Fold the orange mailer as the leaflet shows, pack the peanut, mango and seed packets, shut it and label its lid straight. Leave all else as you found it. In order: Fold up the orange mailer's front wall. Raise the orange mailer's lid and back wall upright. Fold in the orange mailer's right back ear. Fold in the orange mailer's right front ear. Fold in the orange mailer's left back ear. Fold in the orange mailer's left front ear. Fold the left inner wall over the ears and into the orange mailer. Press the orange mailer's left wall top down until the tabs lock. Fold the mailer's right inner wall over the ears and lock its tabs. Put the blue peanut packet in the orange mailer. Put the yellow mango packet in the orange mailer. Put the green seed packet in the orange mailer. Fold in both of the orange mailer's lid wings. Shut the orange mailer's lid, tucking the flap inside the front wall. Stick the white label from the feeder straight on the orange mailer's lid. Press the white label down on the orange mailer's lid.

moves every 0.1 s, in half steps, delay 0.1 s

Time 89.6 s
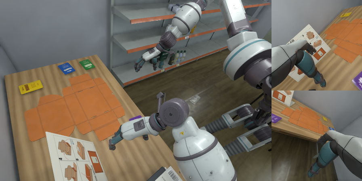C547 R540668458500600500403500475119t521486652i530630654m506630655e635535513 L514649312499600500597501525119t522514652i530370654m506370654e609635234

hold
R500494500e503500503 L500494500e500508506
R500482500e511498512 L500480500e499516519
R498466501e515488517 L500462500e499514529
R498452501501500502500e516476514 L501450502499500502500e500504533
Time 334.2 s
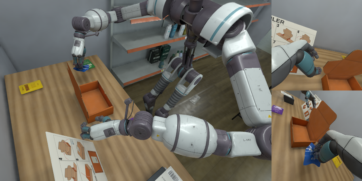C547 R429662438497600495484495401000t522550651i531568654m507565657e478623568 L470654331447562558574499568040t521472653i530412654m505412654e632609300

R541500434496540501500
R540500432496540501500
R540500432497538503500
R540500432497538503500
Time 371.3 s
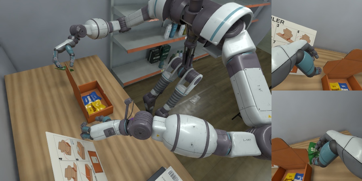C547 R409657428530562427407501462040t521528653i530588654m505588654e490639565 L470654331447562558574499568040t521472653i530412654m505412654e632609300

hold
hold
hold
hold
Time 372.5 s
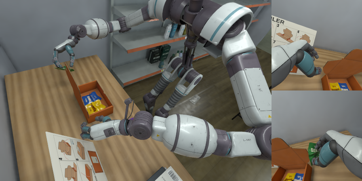C547 R409657428530562427407501462041t521528653i530588655m506589654e490639565 L470654331447562558574499568040t521472653i530412654m505412654e632609300

hold
hold
Rm500499500
Ri500499500
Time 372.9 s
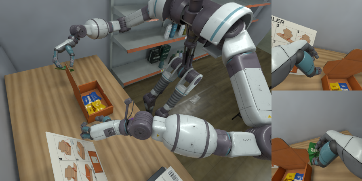C547 R409657428530562427407501462041t521528653i530589655m505588654e490639565 L470654331447562558574499568040t521472653i530412654m505412654e632609300

hold
hold
hold
hold
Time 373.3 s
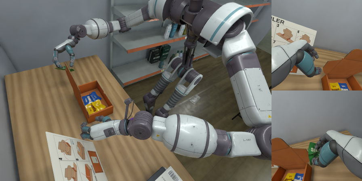C547 R409657428530562427407501462040t521528653i530588655m505587654e490639565 L470654331447562558574499568040t521472653i530412654m505412654e632609300

hold
Rm501501501
hold
Rm500502500
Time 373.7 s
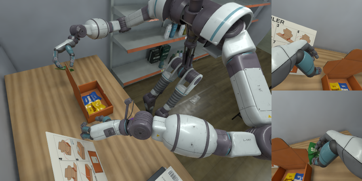C547 R409657428530562427407501462040t521528653i530589655m506587655e490639565 L470654331447562558574499568040t521472653i530412654m505412654e632609300

Ri500498500m500502500
hold
hold
hold
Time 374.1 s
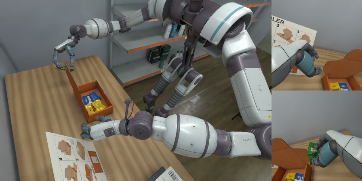C547 R409657428530562427407501462040t521528653i530588655m506588655e490639565 L470654331447562558574499568040t521472653i530412654m505412654e632609300

Rm499501500
Ri500498499
Rm499502500
hold
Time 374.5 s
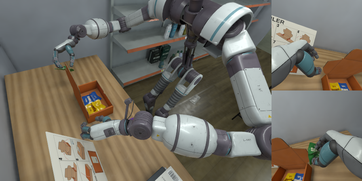C547 R409657428530562427407501462040t521528653i530588655m506588654e490639565 L470654331447562558574499568040t521472653i530412654m505412654e632609300

hold
hold
Rm500501501
hold
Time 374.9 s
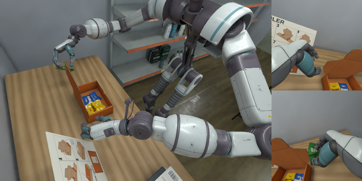C547 R409657428530562427407501463040t521528653i530587654m505589654e490639565 L470654331447562558574499568040t521472653i530412654m505412654e632609300

hold
hold
hold
hold
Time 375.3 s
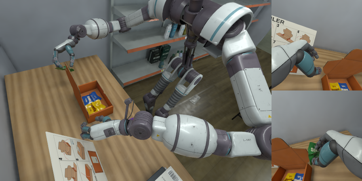C547 R409657428530562427407501462040t521528653i530587654m506589655e490639565 L470654331447562558574499568040t521472653i530412654m505412654e632609300

Ri500500501m501500500
hold
hold
hold
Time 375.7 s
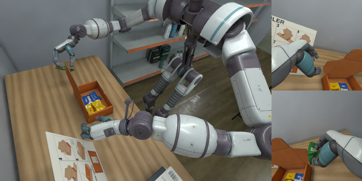C547 R409657428530562427407501462040t521528653i530588655m506589655e490639565 L470654331447562558574499568040t521472653i530412654m505412654e632609300

Ri500500499
Rm499500499
hold
hold
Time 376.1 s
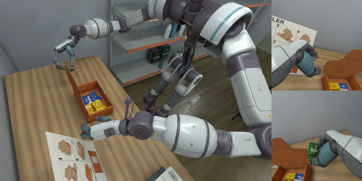C547 R409657428530562427407501462040t521528653i530588654m506588654e490639565 L470654331447562558574499568040t521472653i530412654m505412654e632609300

hold
hold
hold
Rm500499500
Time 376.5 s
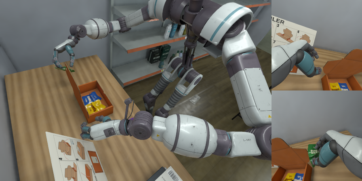C547 R409657428530562427407501462040t521528653i530588654m505589654e490639565 L470654331447562558574499568040t521472653i530412654m505412654e632609300

hold
hold
hold
hold
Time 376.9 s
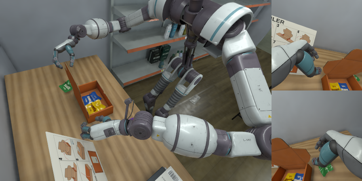C547 R409657428530562427407501462040t521528653i530588654m505588654e490639565 L470654331447562558574499568040t521472653i530412654m505412654e632609300

hold
hold
R513500528502496501500t500504500i500498500m500497500
R526500553505492505500t500505500i500494500m500496500
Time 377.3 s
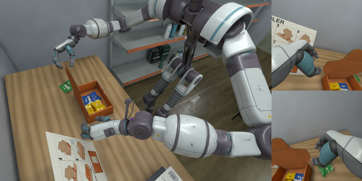C547 R409657429530562428407501462040t521528653i530588654m505588654e490639565 L470654331447562558574499568040t521472653i530412654m505412654e632609300

R536498551509484512500t500505500i500491500m500496500
R542500528514474515500t500504500i500496500m500496500
R543502514517470518500t500504500i500496500m500496500
R541502506519468518500t500504500m500496500
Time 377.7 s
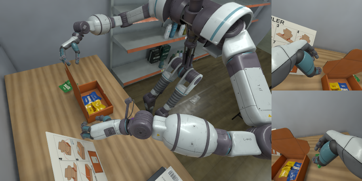C547 R419657438534572440415496447026t521534653i530580654m505582654e491630576 L470654331447562558574499568040t521472653i530412654m505412654e632609300

R541502500517468518500t500505499i500496499m500499500
R542502495515468517500t500501500i500499500
R542504487511468518500t500502499m501500500
R540504477509466518500t500506498i500497499m500498499
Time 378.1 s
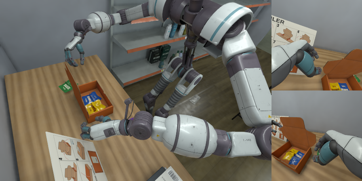C547 R426659438535582455428493431021t522538653i530578654m505580654e489627576 L470654331447562558574499568040t521472653i530412654m505412654e632609300

R539506465505466519500t500499500i500501500m500501500
R537508457503464518500t500502500i500499500m500499500
R537508451500464516500t500505499i500497499m500499500
R533506446498466517500t501508499i500495499m500498500
